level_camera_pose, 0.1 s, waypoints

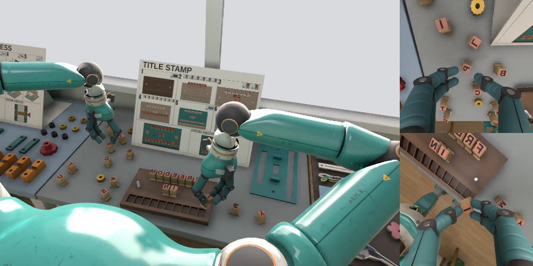R 30 553 431, -18 98 -8, 87 19 45, 12, tips 0 -15 145, 12 15 147, -12 13 145. L -304 588 699, 0 100 1, 95 1 -32, 28, tips 0 23 145, 12 -22 147, -12 -22 147. Base. Camera 1451, 1 63 78, 100 -1 0
R508638358482598492587519545012t500500500i500500500m500500500 L424647425500600501595501468028t500500500i500500500m500500500 B500500500

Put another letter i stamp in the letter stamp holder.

R506638358479597491579522557000t500502500i500496499 L424647424500600501595501468028m500499500
